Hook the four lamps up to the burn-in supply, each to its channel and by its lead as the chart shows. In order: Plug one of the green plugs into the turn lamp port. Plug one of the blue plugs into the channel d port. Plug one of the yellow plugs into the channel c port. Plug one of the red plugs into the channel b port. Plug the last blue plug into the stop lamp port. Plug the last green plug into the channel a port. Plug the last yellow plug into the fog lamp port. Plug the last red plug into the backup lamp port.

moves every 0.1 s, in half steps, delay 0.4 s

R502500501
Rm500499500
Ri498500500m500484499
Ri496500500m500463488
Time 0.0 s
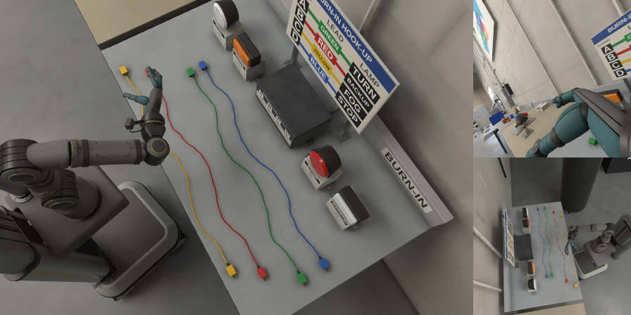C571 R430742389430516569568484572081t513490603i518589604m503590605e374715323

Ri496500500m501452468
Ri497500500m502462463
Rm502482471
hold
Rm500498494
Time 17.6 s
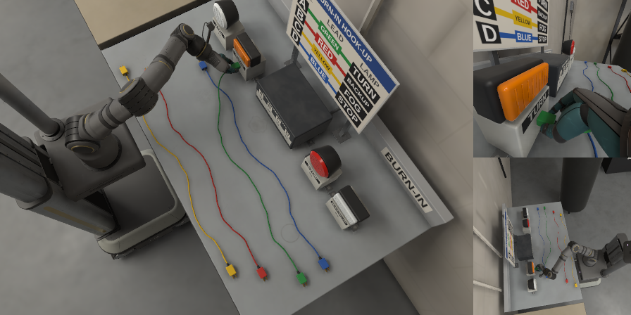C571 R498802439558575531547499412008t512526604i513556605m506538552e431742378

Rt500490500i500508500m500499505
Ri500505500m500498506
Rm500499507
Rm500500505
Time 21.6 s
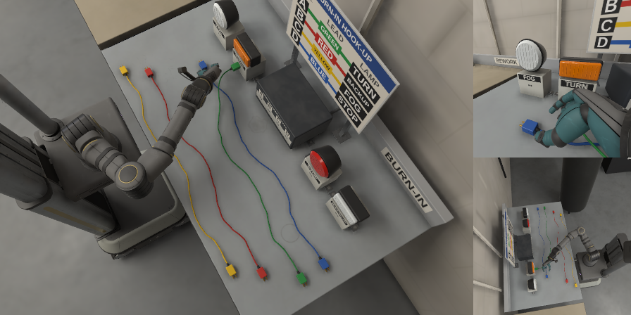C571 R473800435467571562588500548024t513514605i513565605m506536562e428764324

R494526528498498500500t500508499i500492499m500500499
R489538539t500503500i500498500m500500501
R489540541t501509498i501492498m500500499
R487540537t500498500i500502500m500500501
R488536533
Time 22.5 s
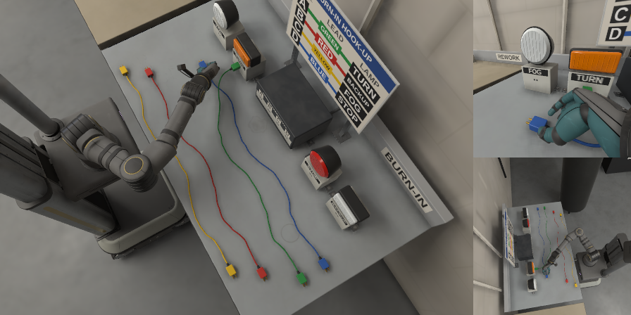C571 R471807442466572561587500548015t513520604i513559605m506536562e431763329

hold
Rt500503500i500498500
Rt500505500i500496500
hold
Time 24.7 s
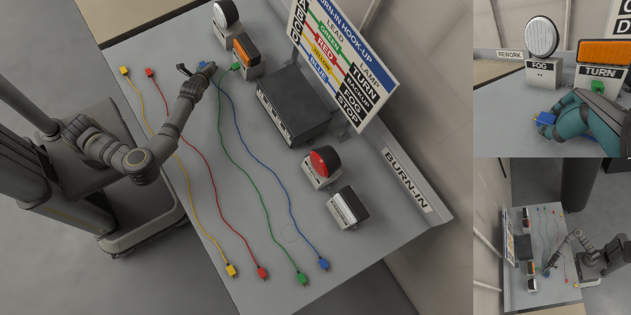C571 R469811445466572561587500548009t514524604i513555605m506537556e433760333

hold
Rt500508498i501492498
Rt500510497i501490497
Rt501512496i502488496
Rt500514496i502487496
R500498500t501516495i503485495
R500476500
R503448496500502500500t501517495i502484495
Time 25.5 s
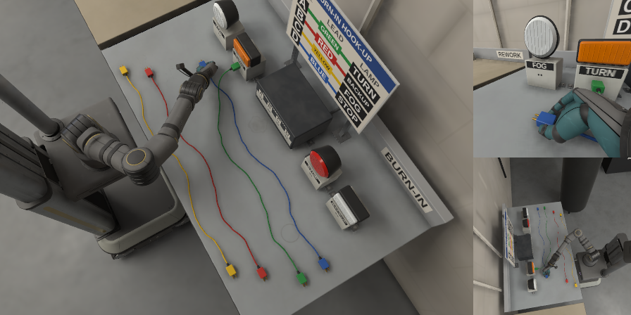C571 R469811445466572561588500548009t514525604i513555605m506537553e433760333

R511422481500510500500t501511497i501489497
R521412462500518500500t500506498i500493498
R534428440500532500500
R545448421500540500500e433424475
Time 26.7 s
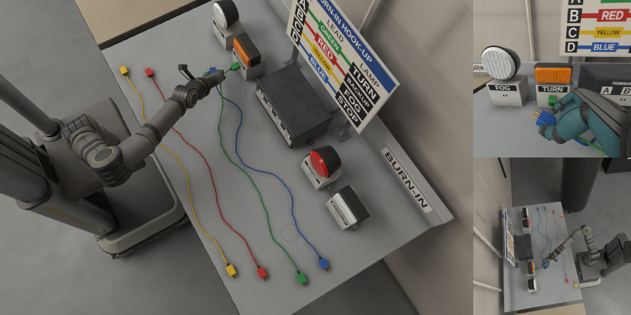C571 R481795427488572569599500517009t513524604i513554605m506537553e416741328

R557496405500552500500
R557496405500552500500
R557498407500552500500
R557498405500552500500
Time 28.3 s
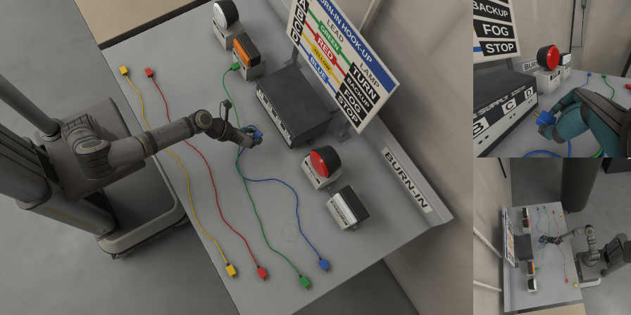C571 R517795368555572543561501420009t514524604i513554605m506537553e411735330

Rt500513497i502487496
Rt500507499i502492498
Rt500506498i501493498
hold
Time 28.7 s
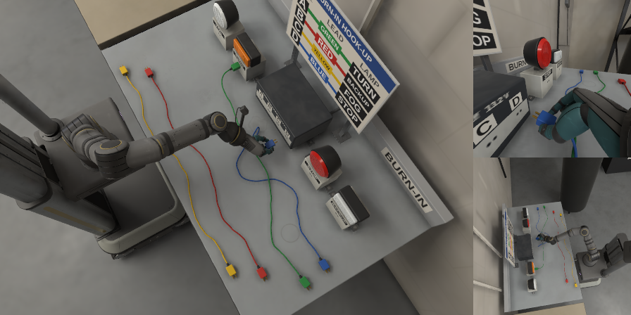C571 R526800364560572535550501413009t514525604i513554605m506537553e421742332

Rt500507498
hold
hold
R502498502493500507500
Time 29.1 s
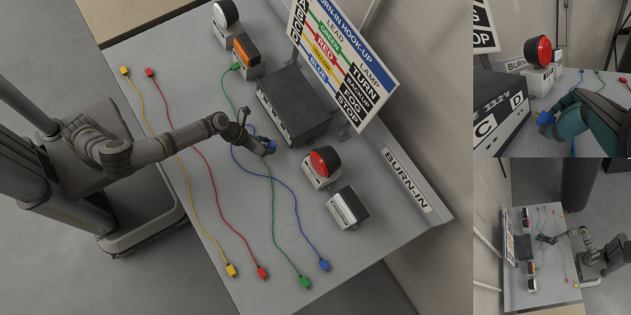C571 R528802364561571534548500412009t513525605i513554605m506537553e422743333

R504496503488498517500
R508494503481498526500
R507494505476498531500
R505494507478498531500
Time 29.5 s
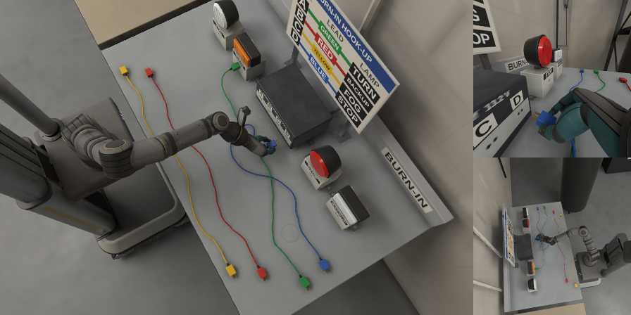C571 R528802364561571534548500412009t513524604i513554605m506537553e422743333

R503496506480498528500
R501498504487498519500
R502498502
hold
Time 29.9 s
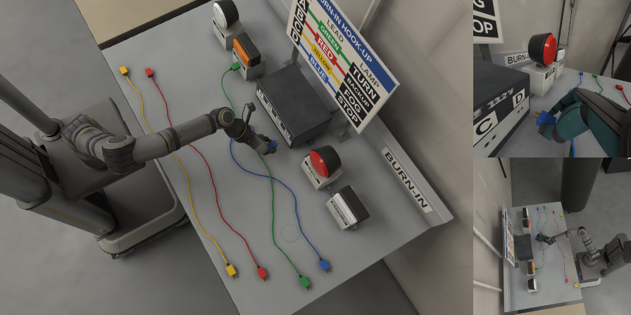C571 R529802364551581527549498413009t513524604i513554605m506537553e424742336

hold
hold
hold
hold
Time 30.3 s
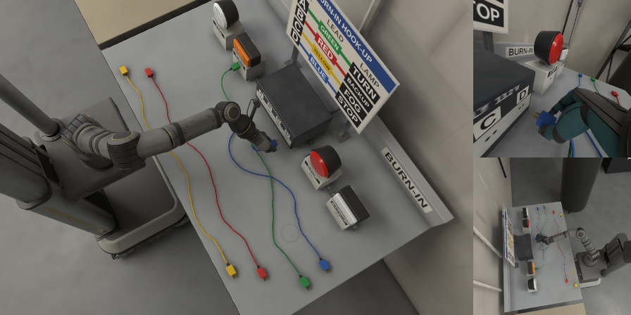C571 R529802365543588522550497414009t513524604i513554605m506537553e427743339

hold
hold
R500498498
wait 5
R487498494498500500500e491496491
R474496486496500499500e480488485
R462492481494498499500
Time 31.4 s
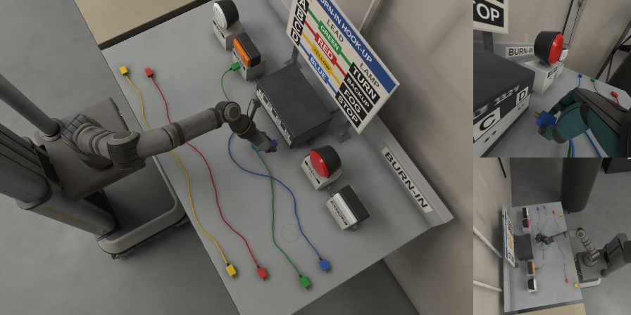C571 R529801364543588522550497414009t513524604i513554605m506537553e427743339

R462492479494498499500
R472494486
hold
hold
hold
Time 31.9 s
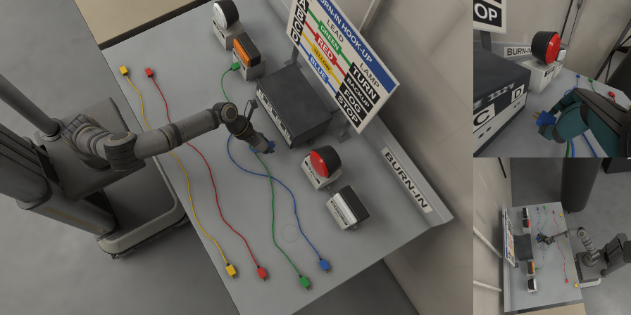C571 R526801363543588520550496414009t513524604i513554605m506537553e424742338

hold
hold
hold
R521500511
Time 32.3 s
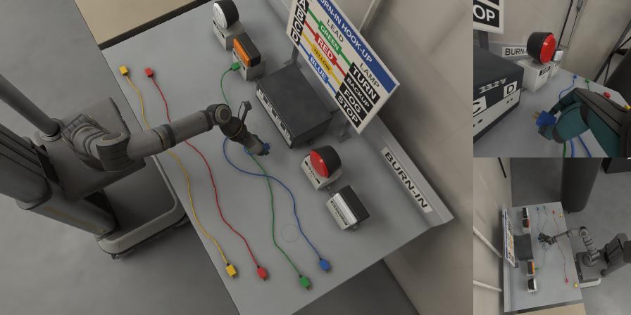C571 R522800361543588519551494414009t513524604i513554605m506537553e421739336

R544504522
R560506532
R564508535502500500500t500508498i502492498
R553506529t500510497i502490497
R539504523t500512497i502489497
R528502516500500500500t500514496i501487496
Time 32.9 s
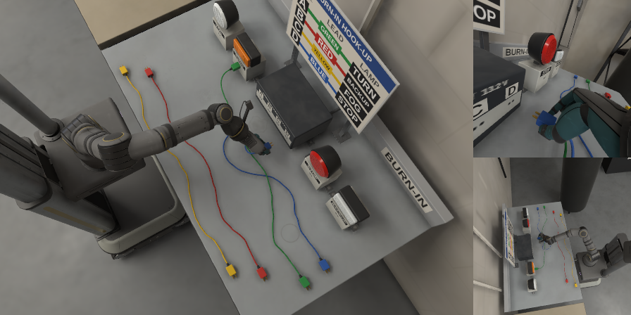C571 R523800362543588519551494414009t513524604i513554605m506537553e423740337

R521500511t500512497i501489497
R513500508t500507498i501493498
R507498505
hold
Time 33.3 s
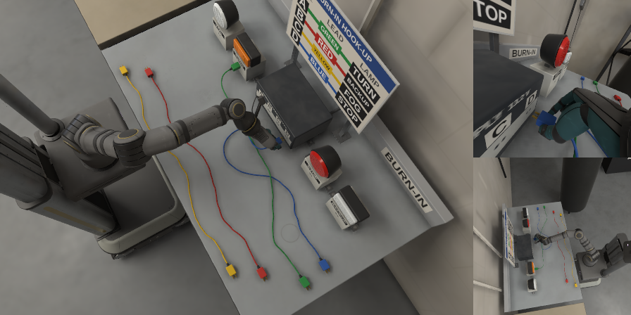C571 R532801366542588520551495414009t513524604i513554605m506537553e430746342

Rt501508498i501490497
Rt502510498i502489497
Rt502512497i502487496
Rt503517495i503483494
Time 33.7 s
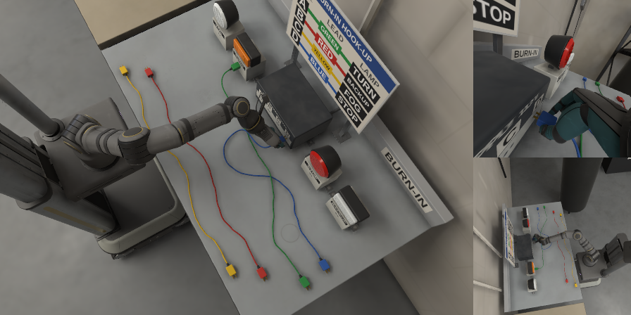C571 R535802368542589520551495414009t512525604i513555605m506537553e432748344

R503500504t504526489i505474488
Rt504530486i506470485
R507500509500502500500t504531486i506470485
R509500511500504500500
R512502516t505530486
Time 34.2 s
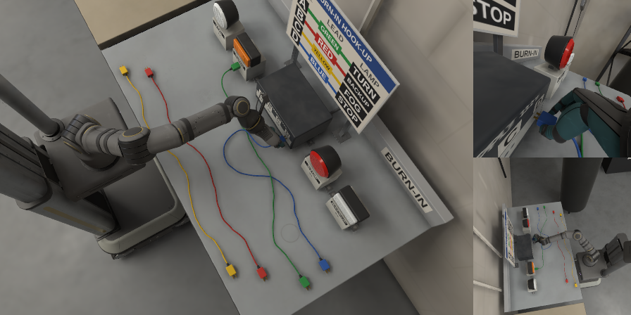C571 R536801368542589520551495414008t513525604i513554605m506537553e432748344

R514502518500504500500
R514502518
R516502520500504498500
R516502520500504498500
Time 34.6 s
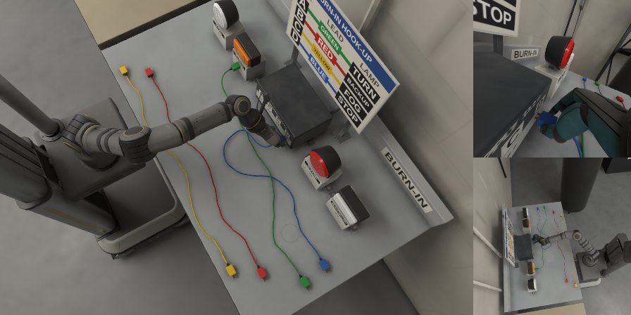C571 R536801369542589519550495413007t512526604i513554605m506537553e433748345

R516502520500504498500
hold
R510502513500496500500
R509502509500492500500
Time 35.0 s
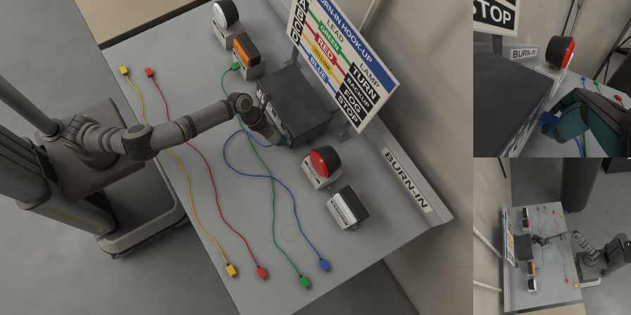C571 R537801369543589518548495412006t510527604i513555605m506537553e434750347

R505500507500490500500
R502500502502490498500
R496500497500490498500
R494500497t505529486
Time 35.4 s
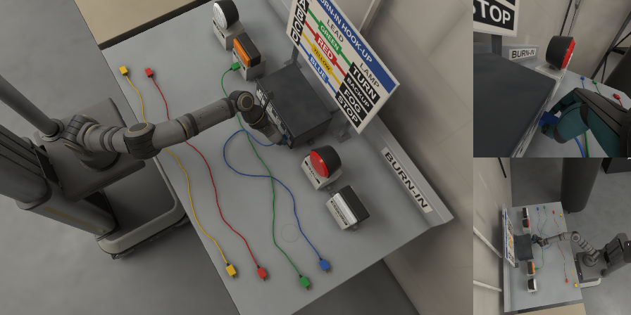C571 R538802370543589517545494411006t510527603i512555605m506537553e435750349

R495500495
hold
hold
hold
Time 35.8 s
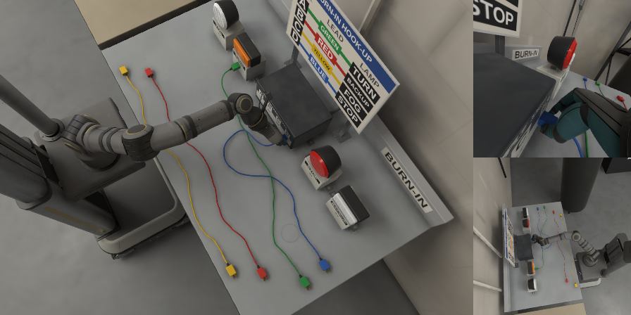C571 R537802370543588519550495413007t512527604i513555605m506537553e434750347

hold
Rt501516494i503483494
R500498500t499500500i500499500
Rt500499500i500501500
R502498500t500499500i500502500
Rt500499500i500502500
Rt500498500i500502500
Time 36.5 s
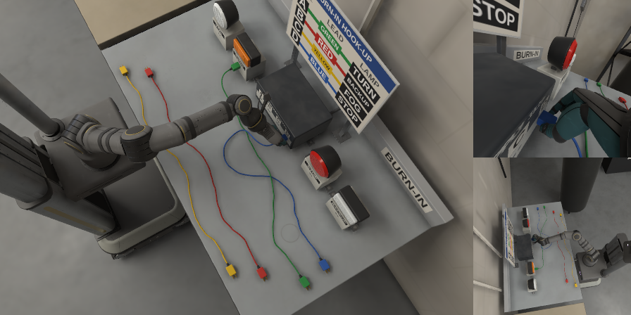C571 R537802370543588519551494414007t513527604i513555605m506537553e433749346

Rt500490500i500508500m500499503
Rt500488500i500507500m500499506
Rt500492500i500505500m500499507
hold
R498496498m499500504
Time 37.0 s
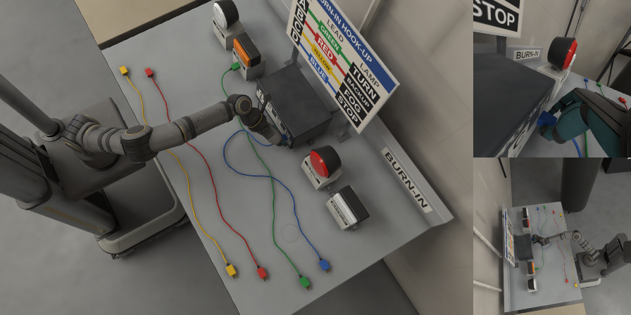C571 R537802370543588519551494414012t513523604i513558605m506537553e434749346

R483482490
R466464479e469470472
R448450465502506500500
R438442450502512498500
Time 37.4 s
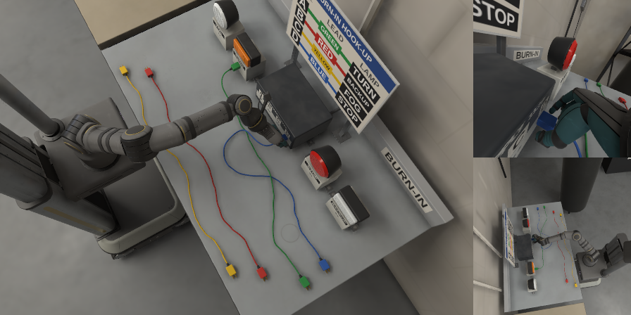C571 R537802370543588519551494414024t513514604i513564605m506536560e434749346

R434452433503524496500
R436464419503536494500
R441480412503544494500
R447490408503550492500
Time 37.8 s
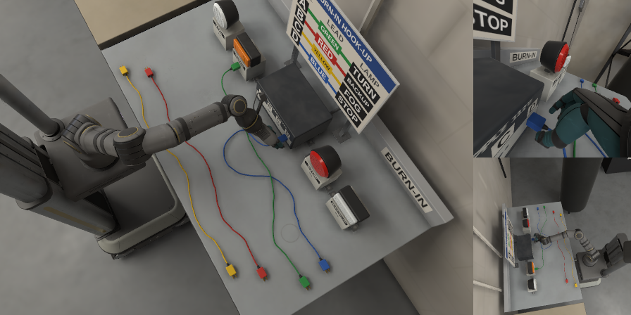C571 R532796366543588519550494414024t513514604i513564605m505536562e430745343

R452496407503552492500
R454498407503552492500e477486489
R453500409501552492500
R453500409501552492500
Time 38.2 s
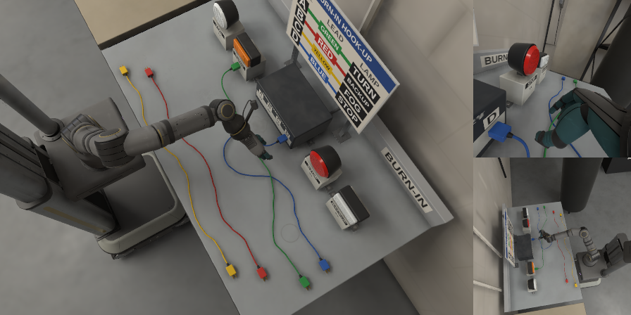C571 R523791354549586513534495406024t513514604i513564605m505536562e421737339

R453500409499554490500
R455502409499554490500
R455502409499552490500
R456504407499552490500
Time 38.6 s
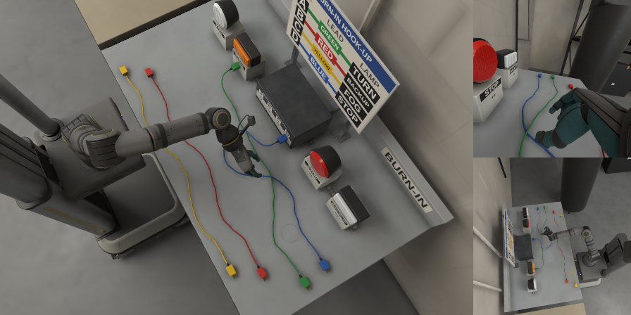C571 R515790339554584500507495400024t513514604i513564605m505536562e416734337

R455504409499552490500
R455506409497552490500e500510486
R455506409497552492500
R456506407497552492500
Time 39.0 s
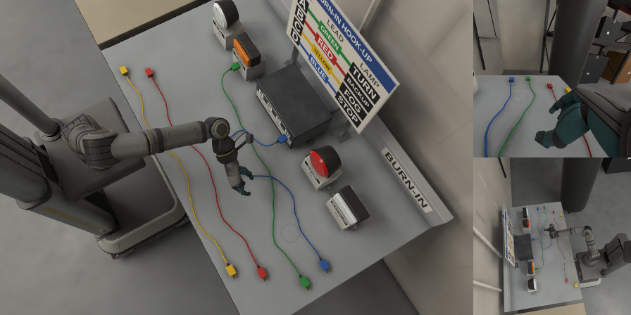C571 R508791325557581484478496402024t513514604i513564605m505536562e414733336

R458508408497552492500
R457510410495552491500
R457510410493552491500
R457510410493552491500
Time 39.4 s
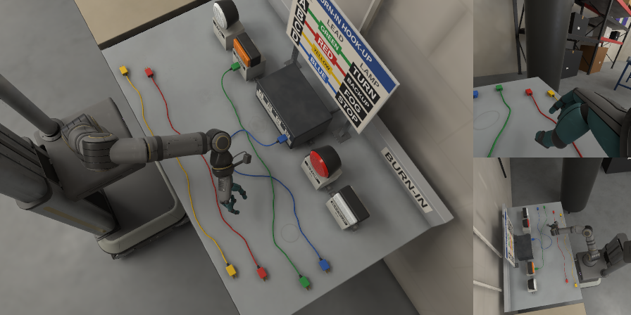C571 R501791310554578468452497412024t513514604i513565605m505536562e413734335

R462518404493552491500
R468526403495548491500
R481538413495538493500
R493544429496526497500
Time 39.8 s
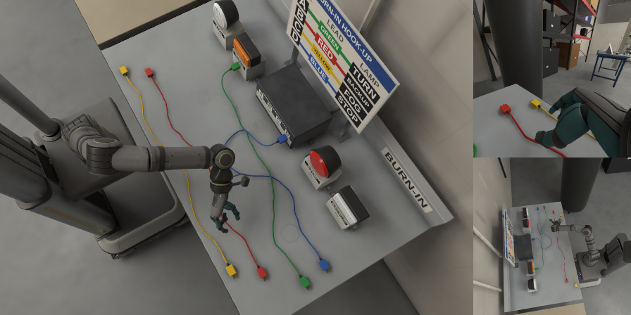C571 R494793295547574452430498429024t513514604i513565605m505536562e415736332

R502536454
R503522476498506500500
hold
hold
